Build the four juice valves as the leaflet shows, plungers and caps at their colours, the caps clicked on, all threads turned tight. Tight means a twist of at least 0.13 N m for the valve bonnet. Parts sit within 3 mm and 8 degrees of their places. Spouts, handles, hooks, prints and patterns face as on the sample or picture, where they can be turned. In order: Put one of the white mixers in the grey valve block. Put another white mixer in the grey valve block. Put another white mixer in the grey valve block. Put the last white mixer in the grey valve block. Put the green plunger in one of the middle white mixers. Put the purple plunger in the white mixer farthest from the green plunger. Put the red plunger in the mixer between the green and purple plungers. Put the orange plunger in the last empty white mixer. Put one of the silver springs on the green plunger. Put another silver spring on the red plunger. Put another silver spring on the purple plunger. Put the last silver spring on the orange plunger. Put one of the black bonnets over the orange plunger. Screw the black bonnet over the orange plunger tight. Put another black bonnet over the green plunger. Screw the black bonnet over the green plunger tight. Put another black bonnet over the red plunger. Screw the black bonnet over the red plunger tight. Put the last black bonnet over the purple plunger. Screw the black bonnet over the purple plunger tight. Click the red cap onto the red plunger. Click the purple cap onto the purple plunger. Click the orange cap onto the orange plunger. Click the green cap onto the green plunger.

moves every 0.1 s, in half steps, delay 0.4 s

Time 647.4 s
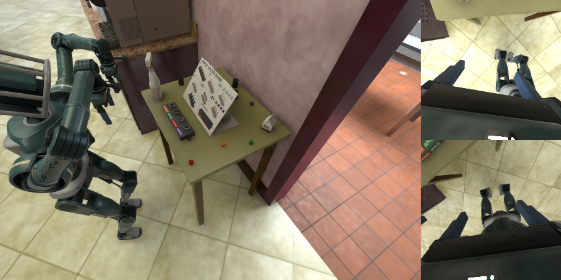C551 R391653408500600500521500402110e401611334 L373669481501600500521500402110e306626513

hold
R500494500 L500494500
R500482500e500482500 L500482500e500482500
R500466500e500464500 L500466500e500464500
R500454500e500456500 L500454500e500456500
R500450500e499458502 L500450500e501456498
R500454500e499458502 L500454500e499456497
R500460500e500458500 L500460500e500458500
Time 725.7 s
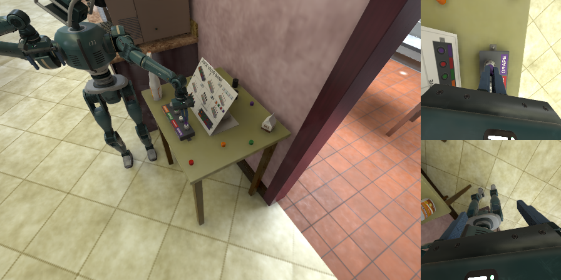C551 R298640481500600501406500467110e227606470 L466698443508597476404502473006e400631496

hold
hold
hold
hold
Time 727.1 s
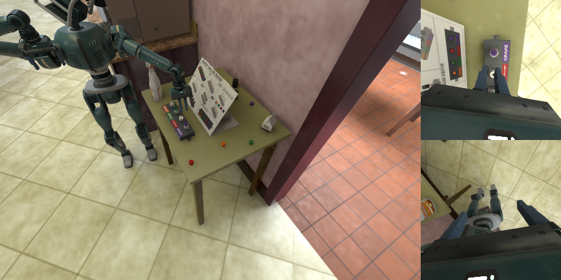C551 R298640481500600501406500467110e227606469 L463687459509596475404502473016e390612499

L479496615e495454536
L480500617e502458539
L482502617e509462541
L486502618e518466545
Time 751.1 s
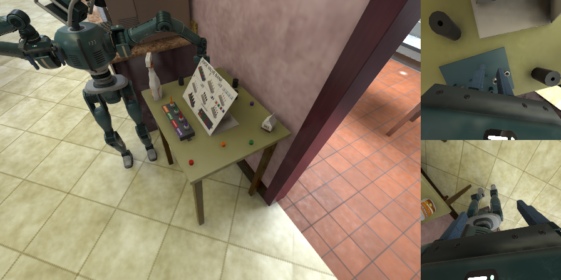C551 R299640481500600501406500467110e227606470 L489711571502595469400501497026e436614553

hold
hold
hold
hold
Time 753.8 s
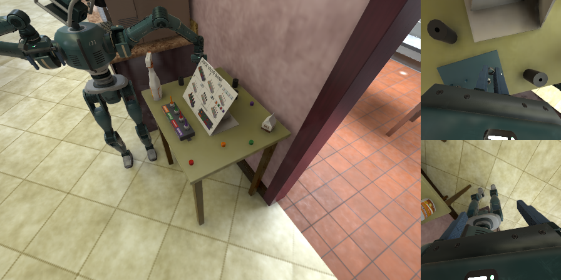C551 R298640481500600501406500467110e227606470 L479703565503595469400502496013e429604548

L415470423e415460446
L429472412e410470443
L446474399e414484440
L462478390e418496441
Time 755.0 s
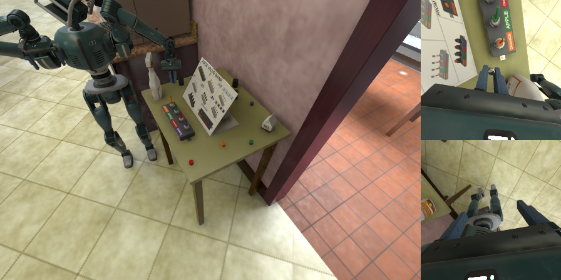C551 R298640481500600501406500467110e227606470 L445685506503595469400502496013e382591513

L511508427e504528478
L508512454
L505510480
hold
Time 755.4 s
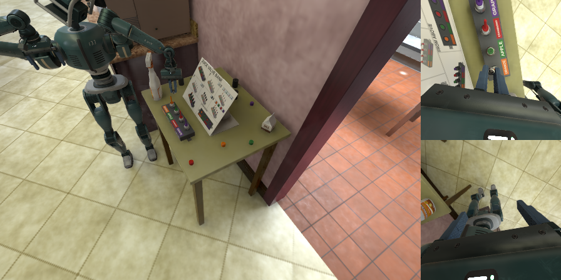C551 R298640481500600501406500467110e227606470 L448684485502595469400501497013e380597507

L500500500
hold
hold
hold
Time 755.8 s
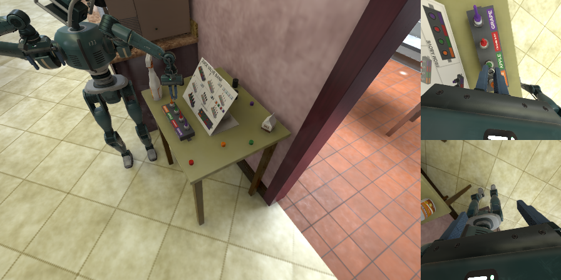C551 R298640481500600501406500467110e227606470 L449686476503595469400502497013e381602503

hold
L501512502
L501524502
L501532502
L500532500
L500526500
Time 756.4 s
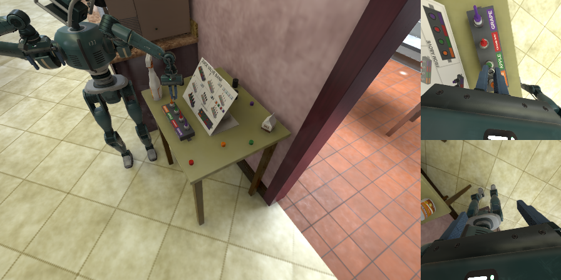C551 R298640481500600501406500467110e227606470 L449686476503595469400502497013e381602503

L500518500
L500508500
hold
hold
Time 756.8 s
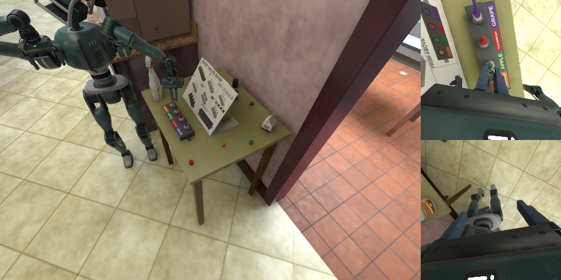C551 R299640481500600501406500467110e227606470 L449692476502595469400501497013e383604502

L500514500
L500530500
L500540500
L500542500
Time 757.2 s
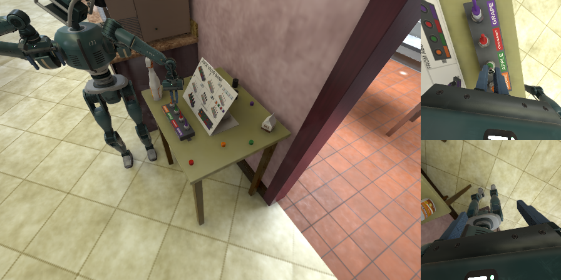C551 R298640481500600501406500467110e227606470 L449695476503595469400502497013e384605501

L500534500e504528484
L500526500500500500511e498526484
L500514500
hold
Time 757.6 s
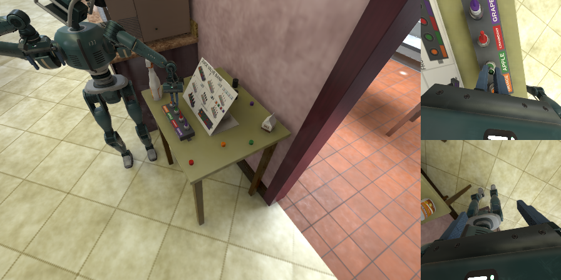C551 R298640481500600501406500467110e227606470 L449701476502595469400501497013e386609500

L500500500
hold
hold
L501482502
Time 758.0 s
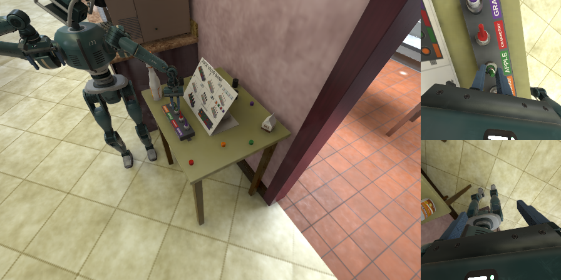C551 R298640481500600501406500467110e227606470 L449706475502595468400501497024e386612498

L500460508500498500500
L498440530500496500500
L498432554502494499500
L498442577502490501500
L497460596502488501500
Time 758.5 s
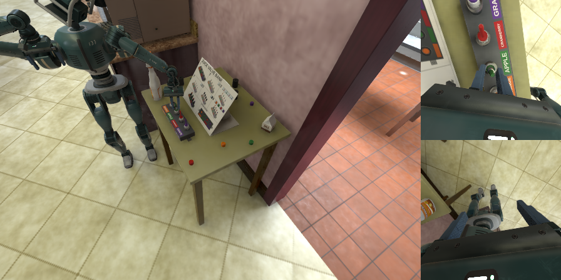C551 R299640481500600501406500467110e227606470 L449705476502595469400501497024e386611498

L496478607502486501500
L495488611502486501500e515466533
L497494613502486501500e526468534
L500500614502486501500e534476534
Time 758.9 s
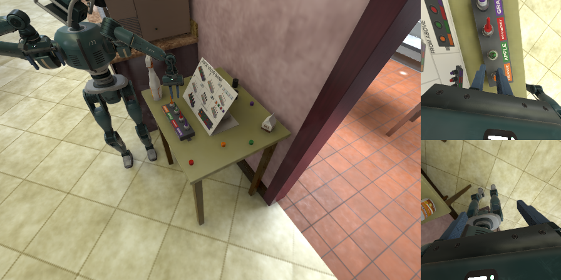C551 R298640481500600501406500467110e227606470 L449692487504595469400501491024e381603502

L505504612502486501500e542482534
L511506611502486501500e552488538
L521508610502484501500e563494541
L532510610502484499500e570500545
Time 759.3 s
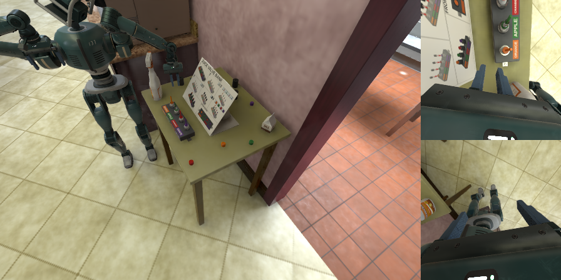C551 R298640481500600501406500467110e227606470 L448688511506595471402501481024e384595509

L545514604502484499500e577508548
L554516599502484499500e579518549
L564518592502484499500e578526551
L573520586502484499497e574534553
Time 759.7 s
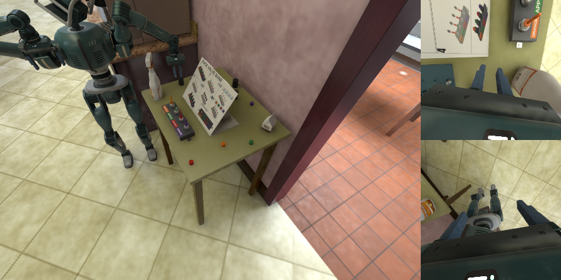C551 R298640481500600501406500467110e227606470 L451689536509596473405500470024e396592518

L579522578502484499500e570540552
L585524570502486499500e566546553
L588526565502486499500e562550552
L587528562502486499500
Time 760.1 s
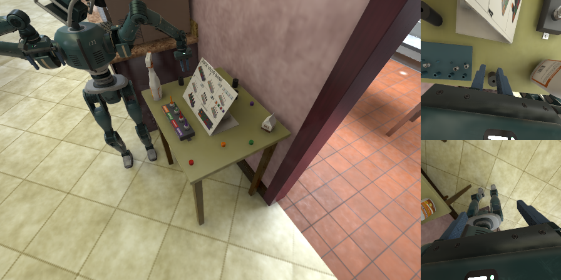C551 R298640481500600501406500467110e227606470 L462693559512596475409500458024e413595530

L586530558501486498500
L583536554499488498500
L575544548499488498500
L563548541499490498500
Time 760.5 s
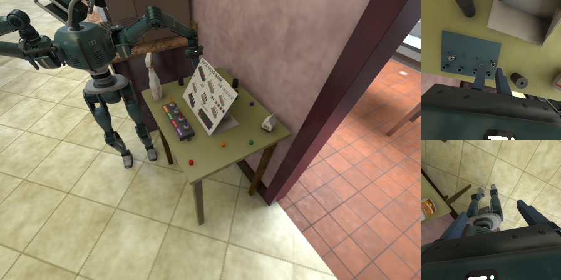C551 R298640481500600501406500467110e227606470 L480698575514596477414500449021e429606542

L542544526501494498500
L522536511501496498500
L511520501
L504506499
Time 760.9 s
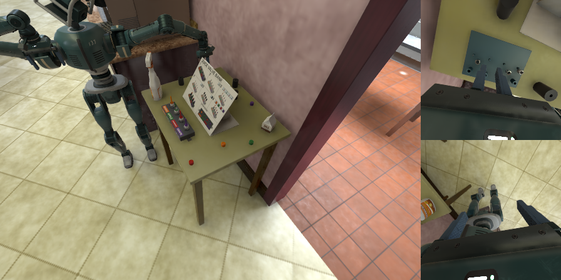C551 R298640481500600501406500467110e227606469 L498707588515597479419500441021e439620555

hold
hold
hold
hold
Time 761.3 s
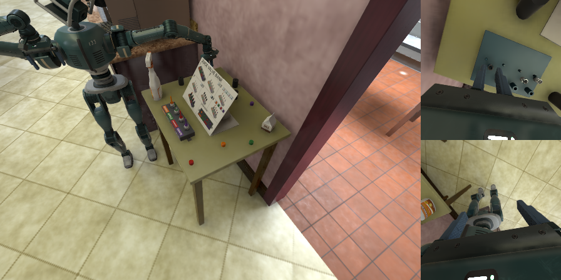C551 R298640481500600501406500467110e227606469 L504714592517597480421501438021e442627561

hold
L499518498
L499534498
L500540500
L500534500
L501520502
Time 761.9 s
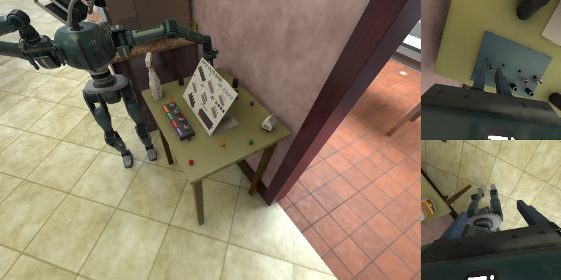C551 R298640481500600501406500467110e227606469 L504715591517597480421501438021e442627561

hold
hold
L499500498500500500490
hold
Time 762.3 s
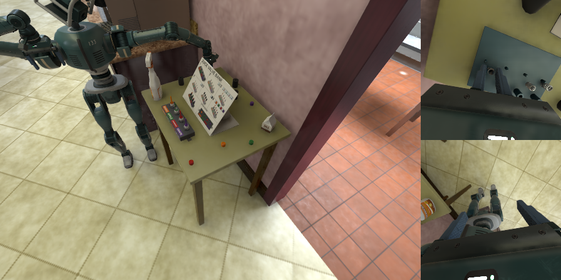C551 R299640481500600501406500467110e227606469 L504723591517597480421501438021e443631563

L500500500
L500500500500500500496
hold
hold
L500480500
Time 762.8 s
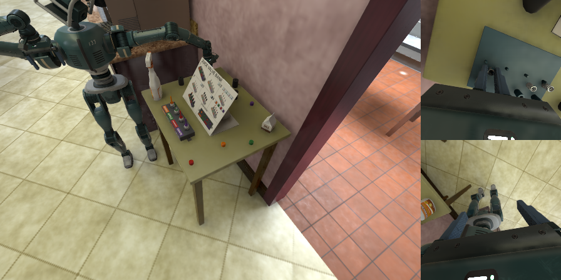C551 R298640481500600501406500467110e227606469 L504723591517597480421501438014e443631563

L498458499
L480438487
L459430472500502500500
L441434456
L426444447501504502500
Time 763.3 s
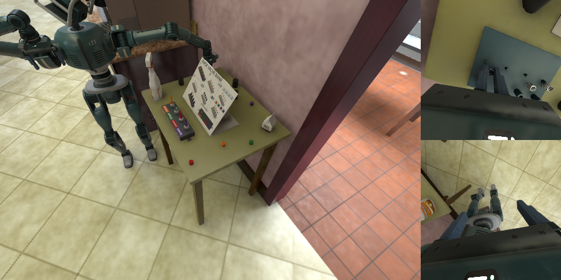C551 R299640481500600501406500467110e227606469 L504720591517597480421501438013e442629562

L418456441e450430439
L413464438499504502500
L411468437499504502500
L411472433501504502500
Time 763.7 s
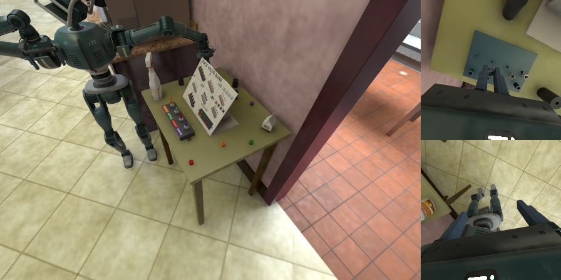C551 R298640481500600501406500467110e227606469 L496707585518596480421502439013e438618552

L416474425501504502500
L424476419501504502500
L434478408499504502500
L442480402499504502500e414478442
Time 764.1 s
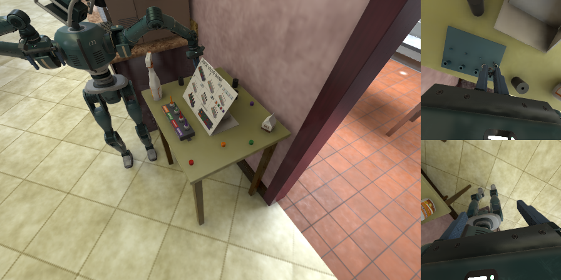C551 R298640481500600501406500467110e227606470 L477698572517596479419501441013e426603538

L455482396501506502500
L467482393500506500500
L477486390
L484488388498504501500
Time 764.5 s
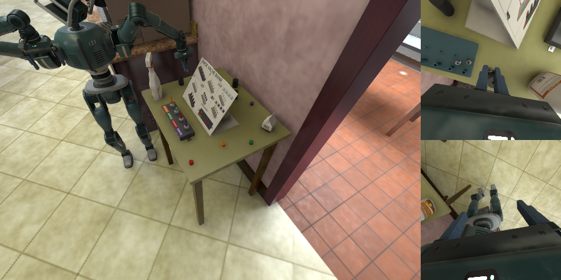C551 R298640481500600501406500467110e227606470 L461692554516596479418501443013e408596524

L494488386
L502488385500504500500e454522469
L509492388500504500500e469522475
L514494389498504501500
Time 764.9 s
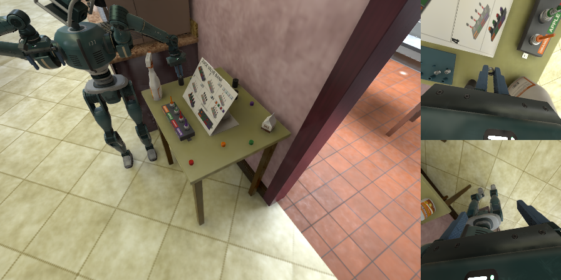C551 R298640481500600501406500467110e227606470 L453688531516596478416501446013e389595511

L514494389498504501500
L514494391498504501500
L513496393498504501500
L514498397499504498500
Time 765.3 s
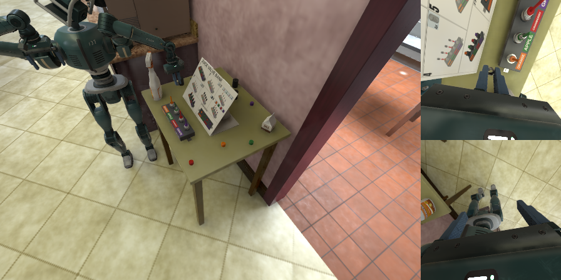C551 R298640481500600501406500467110e227606470 L452686506515597478415501448013e378600503

L513500401e512530484
L513504410498502501500
L510508431498502501500
L507512457
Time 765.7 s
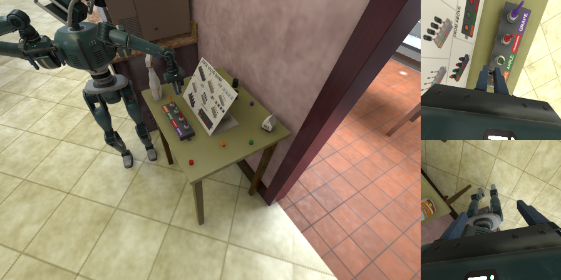C551 R298640481500600501406500467110e227606470 L455684481513597478413501451013e377608498

L503506481
L501502496
hold
hold
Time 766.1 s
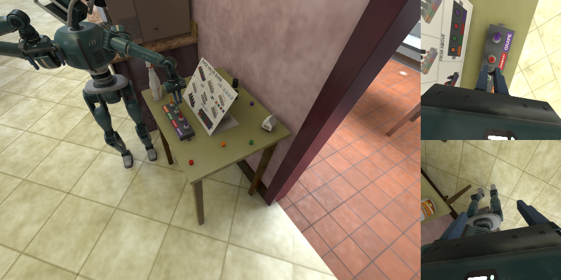C551 R298640481500600501406500467110e227606469 L457685462513597478412501452013e380615495

hold
hold
hold
L501512502
L500524500
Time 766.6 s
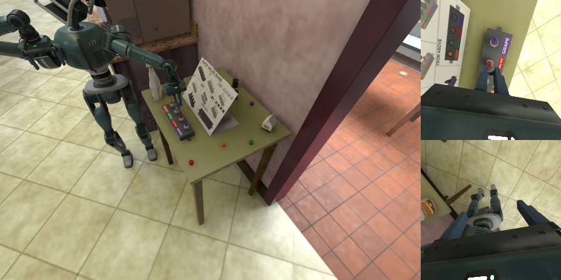C551 R298640481500600501406500467110e227606469 L458686459513596477412501453013e381617494

L500532500
L500532500
L500526500
L500518500
hold
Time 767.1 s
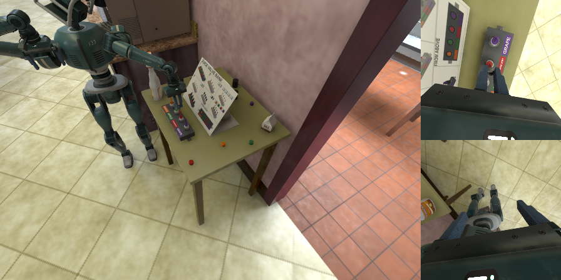C551 R298640481500600501406500467110e227606469 L458690459513596477412501452013e381618494

hold
hold
L500514500
L502530499
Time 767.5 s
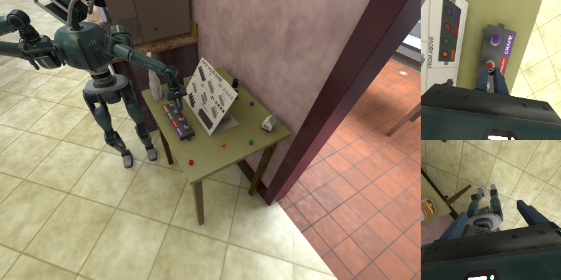C551 R298640481500600501406500467110e227606469 L458695459513596477412501453013e382620493

L502540499
L499542498
L498536501
L500526500499500498511
